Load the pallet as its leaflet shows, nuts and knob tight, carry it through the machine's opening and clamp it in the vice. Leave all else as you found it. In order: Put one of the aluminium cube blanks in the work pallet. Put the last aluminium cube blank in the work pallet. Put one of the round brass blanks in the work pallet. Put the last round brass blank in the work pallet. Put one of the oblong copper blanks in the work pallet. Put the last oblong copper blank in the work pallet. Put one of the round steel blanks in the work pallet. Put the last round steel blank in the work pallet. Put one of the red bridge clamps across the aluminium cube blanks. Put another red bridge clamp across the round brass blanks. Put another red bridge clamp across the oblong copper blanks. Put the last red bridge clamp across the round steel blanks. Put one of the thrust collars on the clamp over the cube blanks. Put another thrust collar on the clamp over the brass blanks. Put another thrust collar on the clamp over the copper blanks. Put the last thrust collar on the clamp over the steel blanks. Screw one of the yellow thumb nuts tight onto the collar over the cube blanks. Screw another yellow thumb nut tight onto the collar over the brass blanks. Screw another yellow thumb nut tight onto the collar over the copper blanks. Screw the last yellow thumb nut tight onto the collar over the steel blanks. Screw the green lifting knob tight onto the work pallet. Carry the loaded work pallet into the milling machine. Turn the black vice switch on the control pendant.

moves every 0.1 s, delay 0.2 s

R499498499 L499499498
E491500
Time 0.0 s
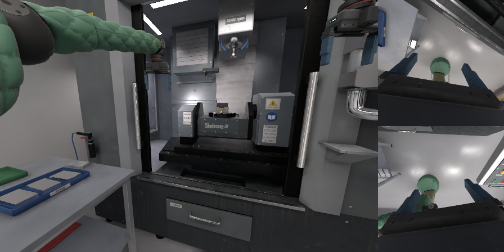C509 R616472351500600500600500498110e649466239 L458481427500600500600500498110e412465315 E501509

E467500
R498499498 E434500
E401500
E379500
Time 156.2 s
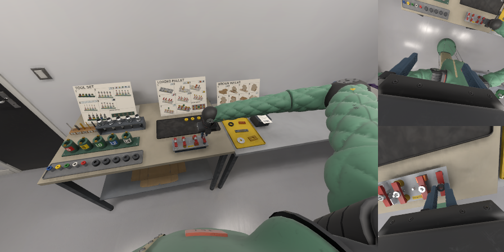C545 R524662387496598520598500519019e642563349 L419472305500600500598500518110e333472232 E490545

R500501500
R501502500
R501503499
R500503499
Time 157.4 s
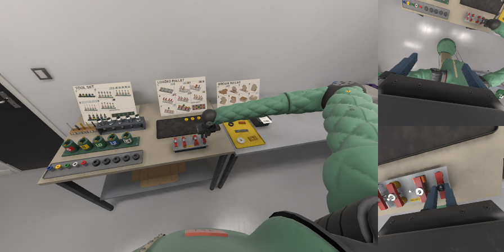C545 R524667387496598520598500519019e640566350 L419472305500600500598500518110e333472232 E490545

hold
hold
hold
R500500499500500500511
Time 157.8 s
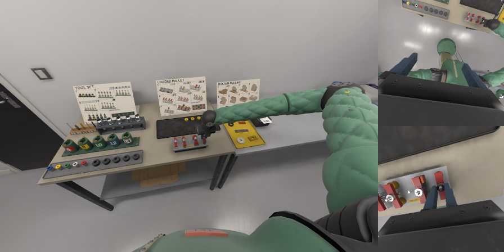C545 R524668387496598520598500519019e641566350 L419472305500600500598500518110e333472232 E490545

hold
hold
hold
hold
hold
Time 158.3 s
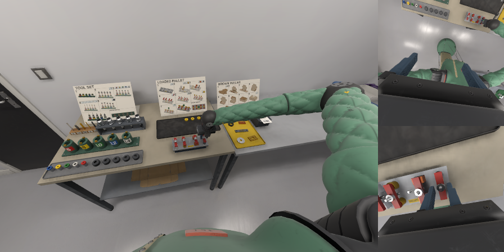C545 R524668387496598520598500519030e640566350 L419472305500600500598500518110e333472232 E490545

R501490499
R501475499
R496474508499500500503
R487491525498500500500e479494516
R480504538497500499506
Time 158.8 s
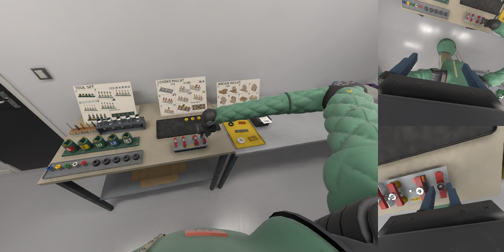C545 R524662387496598520598500519030e641563350 L419471305500600500598500518110e333472232 E490545

R478508542496500499500
R478507542496500499500
R479507541496500499500
R479506540496500500505
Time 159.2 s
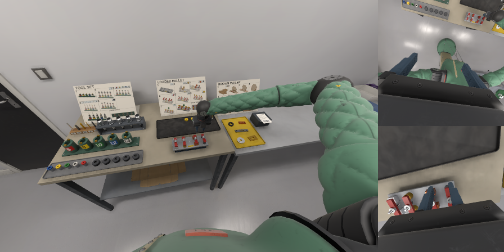C545 R517663401497599516598500519036e631563357 L419471306500600500598500518110e333472232 E490545

R480505539497500500500
R480506539497500499503e457507519
R480507540497500499500
R479507542496500500503
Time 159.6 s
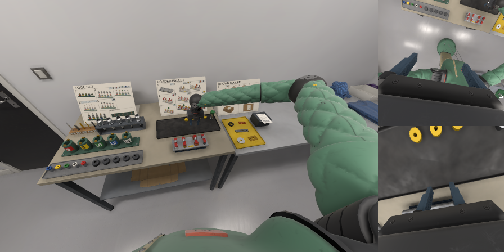C545 R508666419498600509598500519041e617566364 L420471305500600500598500518110e333472231 E490545

R480507541496500500500
R481509538497500499500
R485512533498500499500
R490511521499500500500
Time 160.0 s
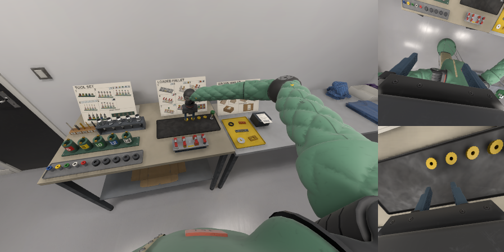C545 R499670437499600503598501519047e599570370 L420471305500600500598500518110e333471231 E490545

R497504509
hold
hold
hold
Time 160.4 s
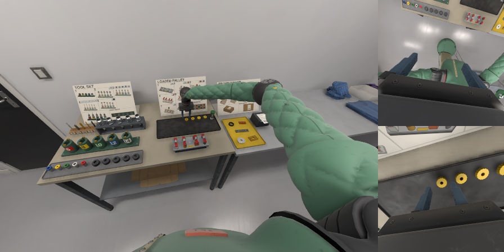C545 R494674447500600500598500519047e588574372 L420471304500600500598500518110e334471231 E490545

hold
hold
R501499500
R501499500
